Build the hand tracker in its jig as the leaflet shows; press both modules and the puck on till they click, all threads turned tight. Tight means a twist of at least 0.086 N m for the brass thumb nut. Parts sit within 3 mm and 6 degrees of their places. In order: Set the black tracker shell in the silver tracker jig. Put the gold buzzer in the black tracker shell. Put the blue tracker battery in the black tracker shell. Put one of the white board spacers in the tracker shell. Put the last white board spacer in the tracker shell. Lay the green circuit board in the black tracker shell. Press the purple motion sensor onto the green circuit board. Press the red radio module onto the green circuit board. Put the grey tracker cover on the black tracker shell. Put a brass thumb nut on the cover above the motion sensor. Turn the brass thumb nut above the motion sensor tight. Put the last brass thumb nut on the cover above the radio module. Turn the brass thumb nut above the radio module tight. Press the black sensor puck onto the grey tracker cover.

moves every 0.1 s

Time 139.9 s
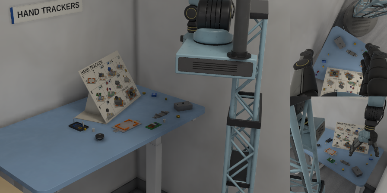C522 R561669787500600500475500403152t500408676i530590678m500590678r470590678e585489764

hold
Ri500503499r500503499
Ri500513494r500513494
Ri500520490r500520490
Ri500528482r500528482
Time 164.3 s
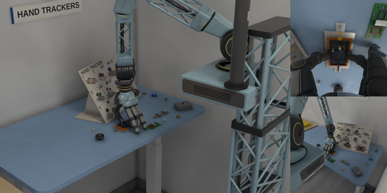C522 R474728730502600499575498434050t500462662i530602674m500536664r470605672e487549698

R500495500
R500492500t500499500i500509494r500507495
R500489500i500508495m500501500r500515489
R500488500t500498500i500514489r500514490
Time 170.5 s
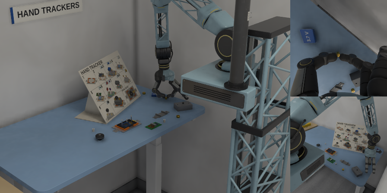C522 R529728816509600499598491485005t500484658i530620661m500512660r470619661e522556765

R500489500i500492506m500493497r500492506
R500488500t500505498i500492506r500492506
R500488500i500493505m500492496r500492505
R500490500t500505497i500492505r500492505
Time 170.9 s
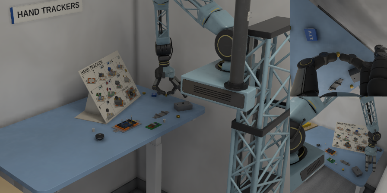C522 R529723816509600499598491485004t500484658i530611668m500512660r470609668e522552763

R500494500i500493505r500492505
R499497500i500493504r500492505
Ri500495503r500492505
Ri500499500r500493504
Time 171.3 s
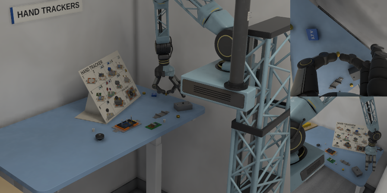C522 R529722816509600499598491485004t500484658i530603673m500512660r470600674e522551762

Ri500498501
R500499499i500497501r500498501
R499494497501500500500
R497488494503500501500i500496502m500492496r500499500
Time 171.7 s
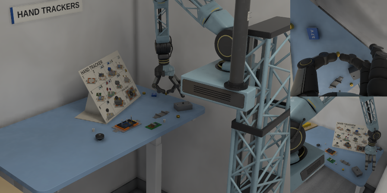C522 R529721816509600500598492485004t500484658i530600674m500512660r470597676e522550762

R494485487508499502500i500496502
R491484480513498503500
R487485474516498504500i500497501r500498500
R485487470517498505500
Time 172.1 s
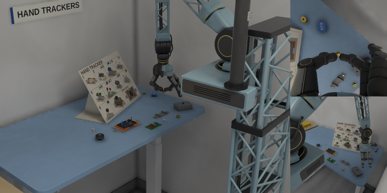C522 R524714807503598519599500486004t500484658i530596676m500512660r470595676e525539754

R482488465516497506500i500498501
R477487457514496506500
R473488452509495505500
R471490450502495504500
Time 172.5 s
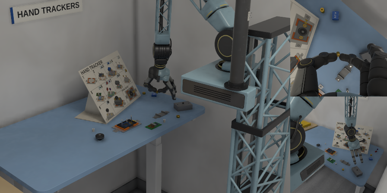C522 R513709789493593535599509494004t500484658i530595676m500512660r470594676e530531750

R471493452497495503500
R471495452495495502500
R471496451495495501500
R470497451496496501500
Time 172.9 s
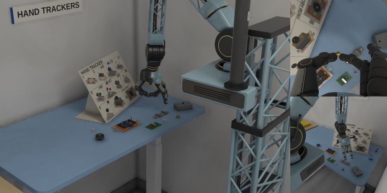C522 R501707768489595529599512500004t500484658i530595677m500512660r470594676e526527741

R471500451496496501500
R471502451494496499500
R475503459493496497500
R482503472493497496500
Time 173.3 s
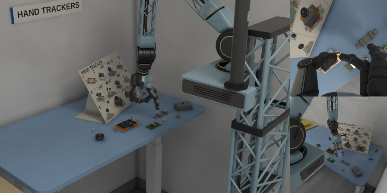C522 R490708748490597521599510504004t500484658i530595677m500512660r470594676e516526727

R488503482493499496500
R490503486493499496500
R490503485494499496500
R490503484494499495500e477509460
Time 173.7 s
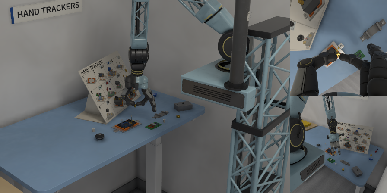C522 R485709741495599511600504505004t500484658i530595677m500512660r470594676e507528711

R488506482493499493500e474515459
R486511479491499491500
R487515481492500491500
R491517488495500494500
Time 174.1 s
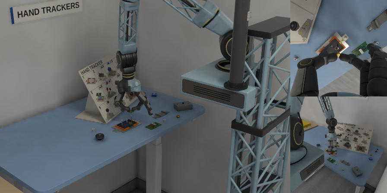C522 R480714733507600500600493506004t500484658i530595677m500512660r470594676e496536695

R496515494
R499510498
R500505500
hold
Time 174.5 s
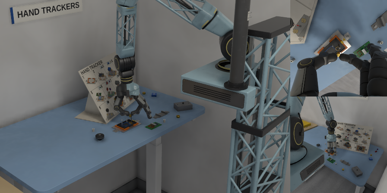C522 R480718732508600499599492506004t500484658i530595677m500512660r470594676e492541695

hold
hold
hold
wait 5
R501502500
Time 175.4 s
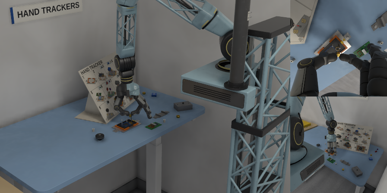C522 R480718732508600499599492506004t500484658i530595677m500512660r470594676e492541695

R501505499
R501510499
R500513500
R500513500
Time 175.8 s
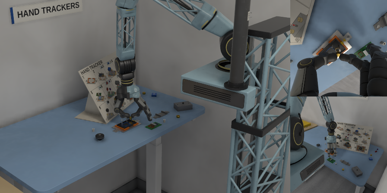C522 R480722732508600499599492506004t500484658i530595677m500512660r470594676e491544697

R500510500
R501507500
R501504500
R500502500
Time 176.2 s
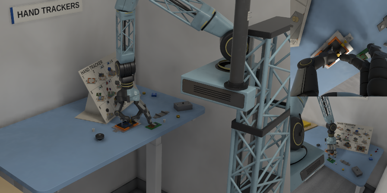C522 R480725732508600499599492506004t500484658i530595677m500512660r470594676e489546699

hold
hold
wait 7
R500501501
hold
